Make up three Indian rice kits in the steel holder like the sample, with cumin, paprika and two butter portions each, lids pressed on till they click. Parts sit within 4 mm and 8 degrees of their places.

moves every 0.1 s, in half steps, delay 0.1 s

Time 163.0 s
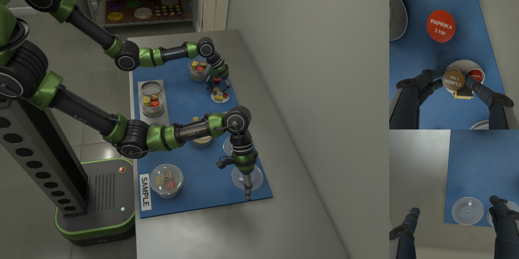C551 R541706367500600500464500593126t500425646i512574647m488574647e453681388 L532733503500600499593500465038t500528645i512473646m488473647e429686504

L499450502501502498500i500499500
L498436504501506498500
L498436510499518497500
L497442521498538495500
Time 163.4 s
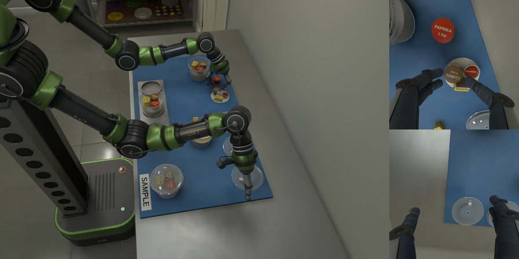C551 R541706367500600500464500593126t500425646i512574647m488574647e453681388 L532726504501600500593499463040t500529645i512472646m488472647e430685504

L499454530498558490500
L500468538500574487500
L500478542501580485500
L498486541501584485500
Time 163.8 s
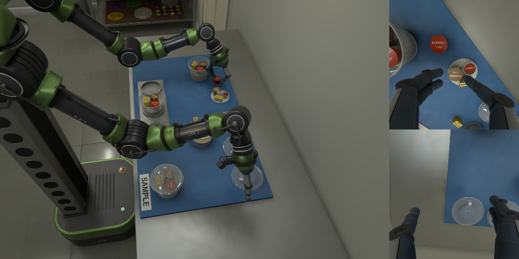C551 R541706367500600500464500593126t500425646i512574647m488574647e453681388 L532719508505600499576495436040t500529645i512472646m488472647e431683508

L500490542501584483500
L499494544503584484500
L500500542504584482500
L500504542507584481500
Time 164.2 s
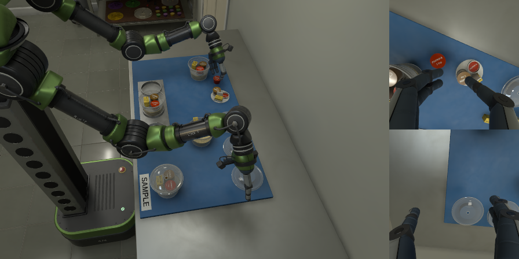C551 R541706367500600500464500593126t500425646i512574647m488574647e453681388 L532718515513599496539491408040t500529645i512472646m488472647e434680514

L498510541509584482500
L498514541511582481500
L497522539510576483500
L498530532509566485500
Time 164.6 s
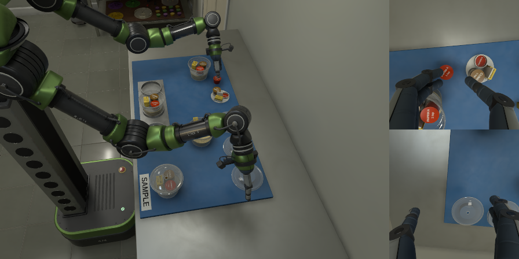C551 R541706367500600500464500593126t500425646i512574647m488574647e453681388 L533720522520598493493495400040t500529645i512472646m488472647e439674519

L498534523508548488500
L498532514506530492500
L497526507
L496516503
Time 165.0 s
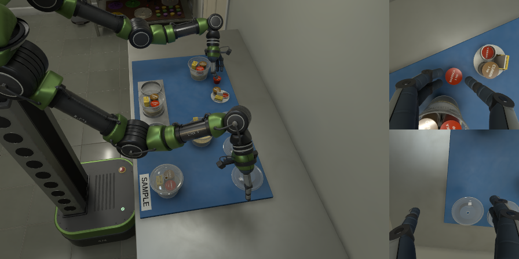C551 R541706367500600500464500593126t500425646i512574647m488574647e453681388 L533725526524597491467500406040t500529645i512472646m488472647e442669522

L497508501
hold
hold
hold
